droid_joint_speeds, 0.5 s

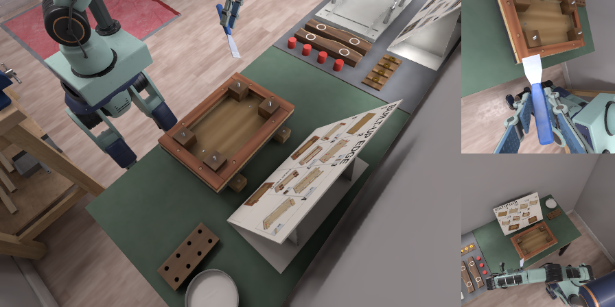R joints -66 41 -1 75 -18 98 68, 299 367 214, 7 -61 -79, -3 -80 60, 25. Torso joints 389. Base. Camera 821 -193 706, -35 34 -87, 76 65 -5

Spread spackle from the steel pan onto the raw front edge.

[0.33, -0.44, -0.10, 0.58, -0.06, -0.45, -0.23, 1.00, 0.000, 0.000, 0.000, 0.000]
